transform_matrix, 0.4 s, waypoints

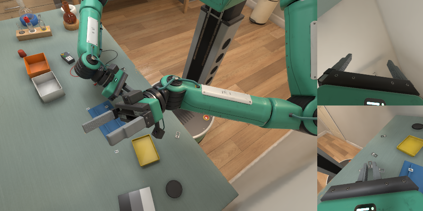R 471 86 45, -48 68 -56, 82 57 0, 15. L 686 253 292, 98 1 18, -13 76 64, 110. Camera 731 430 631, -43 -37 -82, -75 66 9
right matrix: -0.321 0.819 -0.476 0.471 0.463 0.574 0.676 0.086 0.826 -0.003 -0.563 0.045; gripper: 0.015
left matrix: 0.128 -0.130 0.983 0.686 0.655 0.756 0.014 0.253 -0.745 0.642 0.182 0.292; gripper: 0.110

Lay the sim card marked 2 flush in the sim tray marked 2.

right matrix: -0.321 0.819 -0.476 0.471 0.462 0.574 0.676 0.086 0.827 -0.003 -0.563 0.045; gripper: 0.010
left matrix: -0.349 -0.034 0.936 0.711 0.538 0.811 0.230 0.255 -0.767 0.584 -0.265 0.186
